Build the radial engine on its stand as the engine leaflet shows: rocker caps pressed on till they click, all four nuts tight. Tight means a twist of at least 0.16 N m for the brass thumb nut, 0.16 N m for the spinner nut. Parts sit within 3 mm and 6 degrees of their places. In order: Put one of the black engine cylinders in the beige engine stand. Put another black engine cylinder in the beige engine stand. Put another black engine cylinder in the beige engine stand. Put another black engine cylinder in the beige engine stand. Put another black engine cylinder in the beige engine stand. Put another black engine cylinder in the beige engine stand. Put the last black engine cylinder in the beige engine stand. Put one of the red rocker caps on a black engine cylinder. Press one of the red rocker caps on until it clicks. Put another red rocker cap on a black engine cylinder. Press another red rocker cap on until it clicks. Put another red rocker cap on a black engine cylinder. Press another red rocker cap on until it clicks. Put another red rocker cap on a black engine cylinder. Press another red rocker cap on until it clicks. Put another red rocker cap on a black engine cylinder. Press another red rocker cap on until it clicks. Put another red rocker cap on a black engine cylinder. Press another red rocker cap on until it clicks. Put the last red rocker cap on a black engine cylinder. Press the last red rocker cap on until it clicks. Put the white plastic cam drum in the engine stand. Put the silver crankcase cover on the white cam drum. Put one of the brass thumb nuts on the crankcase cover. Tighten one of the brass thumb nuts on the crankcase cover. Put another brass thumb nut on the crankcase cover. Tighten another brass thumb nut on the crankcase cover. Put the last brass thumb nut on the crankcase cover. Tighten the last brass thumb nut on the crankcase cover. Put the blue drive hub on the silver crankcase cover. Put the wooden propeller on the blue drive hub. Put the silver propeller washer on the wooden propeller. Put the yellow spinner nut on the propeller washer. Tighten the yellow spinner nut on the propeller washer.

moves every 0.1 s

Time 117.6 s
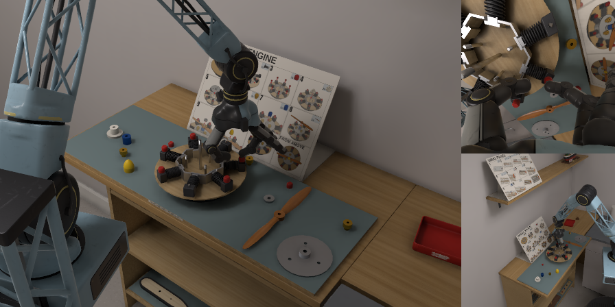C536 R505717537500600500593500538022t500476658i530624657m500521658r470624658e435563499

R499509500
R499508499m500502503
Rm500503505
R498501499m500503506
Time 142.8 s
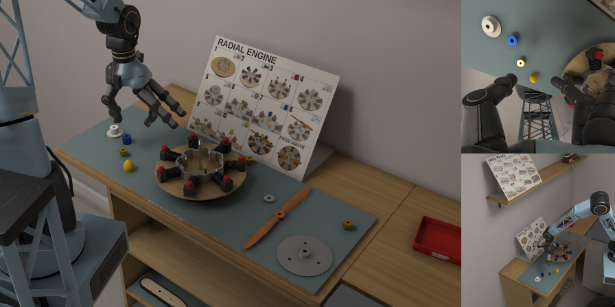C536 R435705566505600498596494473062t500448676i530625657m500534678r470625657e391558491

R472507537501499500500t500510500m500494500
R472507537501498500500t500511500m500496500
R473507537t500512500
R473508537t500512500
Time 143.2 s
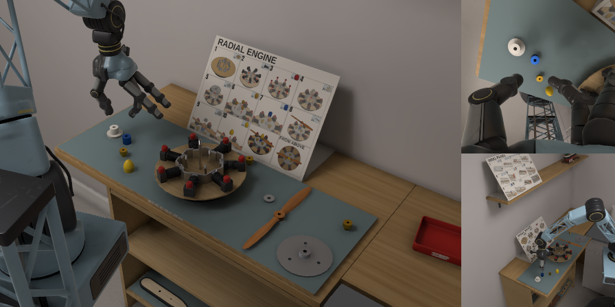C536 R423708582505600498596494474046t500460677i530625657m500529678r470625657e384565500

R474513535501499501500t500502499m500497499
R476520531t500502499i500496503m500494499r500495504
R482525524501499500500t500504500i500500499m500499500r500500501
R491525513t500505500i500501499m500502500r500501499
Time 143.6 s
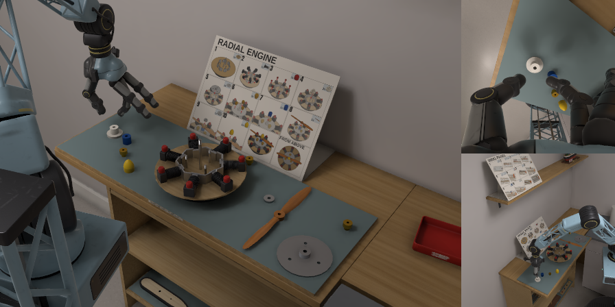C536 R414716594506600498597494476038t500465676i530623658m500526678r470623658e379575509

R497518504t500505500
R501508500
R501501500t500502500
hold
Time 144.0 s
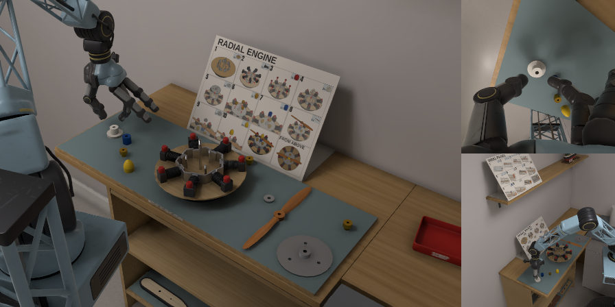C536 R414720594505600499597495476037t500469676i530625657m500529678r470625657e378577512

hold
hold
R500511500
R500522500t500502500m500499500
R500526500t500505500m500496500
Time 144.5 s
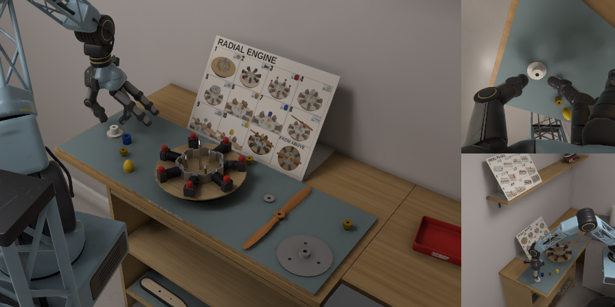C536 R414724594505600499597494476036t500469676i530625657m500529678r470625657e378579514

R500521500t500505500e498512511
R501512499t500505500m500496500e498508507
Rt500505500m500496500
R500500499500500500500t500505500m500496500
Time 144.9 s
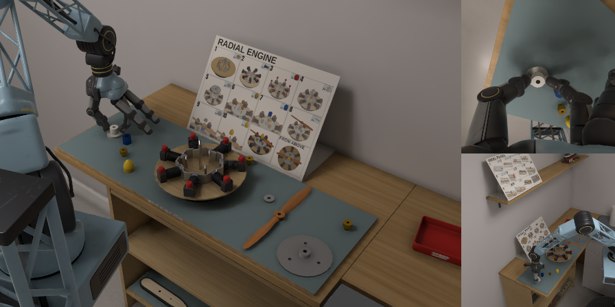C536 R414730595505600499597495476026t500475676i530625657m500524678r470625657e378582517

Rt500505500m500496500
R500500500t500505500m500496500
Rt500502499i500498502m500496499r500498502
Ri500493506r500495504
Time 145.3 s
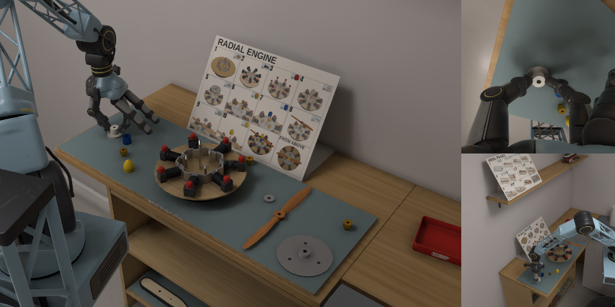C536 R414730594505600499597494476021t500478676i530625657m500522678r470624657e378582517

Ri500493506r500494505
Rt500504499i500493506m500494499r500493506
R500496500i500494505m500495499r500494505
R500492500r500494505
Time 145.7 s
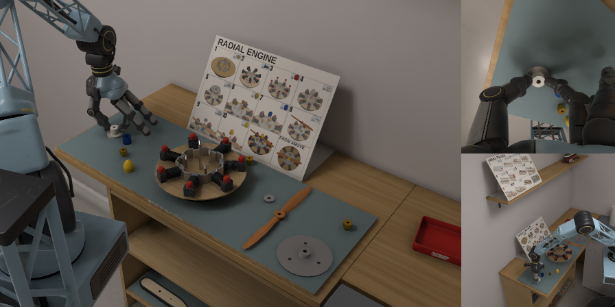C536 R414730594505600499597494476021t500478676i530616664m500522678r470617663e378582517

R500485500i500498501r500494504
R500480500
R500478500
R500482500i500497502m500495498r500499501
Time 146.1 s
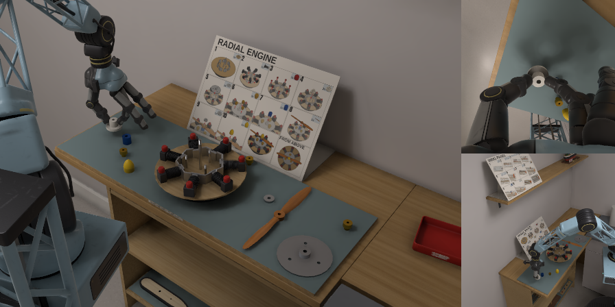C536 R414722594505600499597495476021t500478676i530614665m500522678r470611667e378578513

R500490500
hold
R501499500
hold
hold
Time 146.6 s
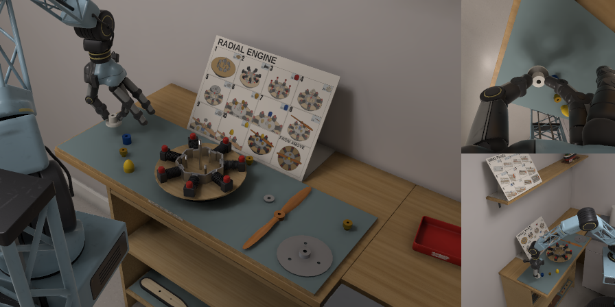C536 R414719594505600499597495476021t500478676i530611668m500522678r470611668e378577512

hold
R510494491500506500500
R522488482500513500500
R532482473500520501500
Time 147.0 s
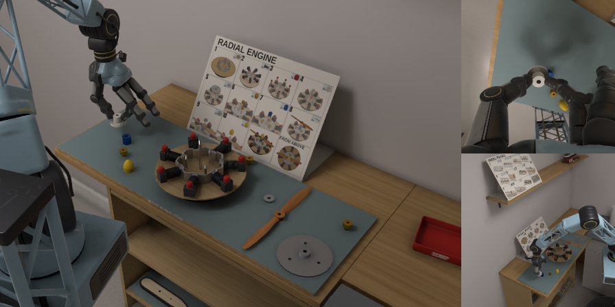C536 R420716589505600498593495464021t500478676i530611668m500522678r470611668e379575510

R538479468500524500500
R541478465500525500500
R543476464499526500500
R544476464499527500500
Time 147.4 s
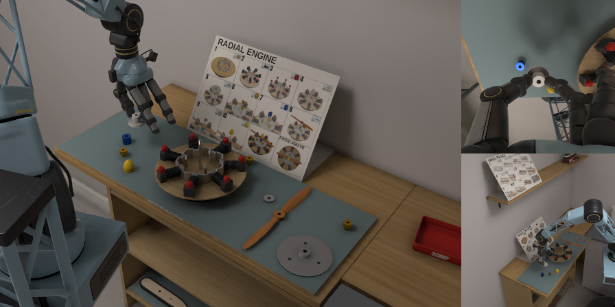C536 R438707575503600497573495432021t500478676i530611668m500522678r470611668e384567503

R543477465499526500500e507488486
R542477464499526499500
R543477465499526499500
R543476465499526500500
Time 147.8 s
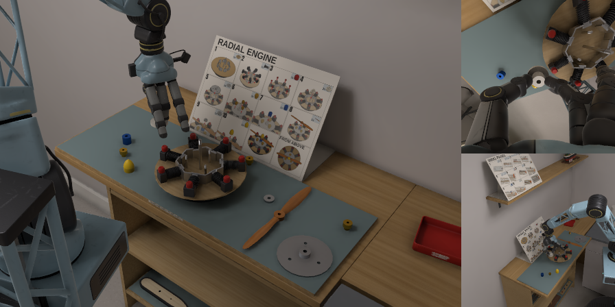C536 R456697560502600496542496409021t500478676i530611668m500522678r470611668e388562496

R544476464499527500500
R543477464499527499500
R543480465499526499500
R541488467499524500500
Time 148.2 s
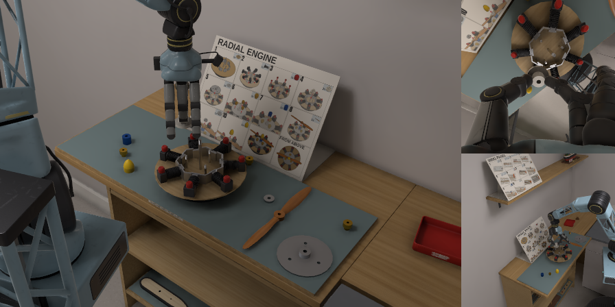C536 R474688545500600496504496400021t500478676i530611668m500522678r470611668e393558492

R537499470499522500500
R523510481499514499500
R509516492499506499500
R502512498
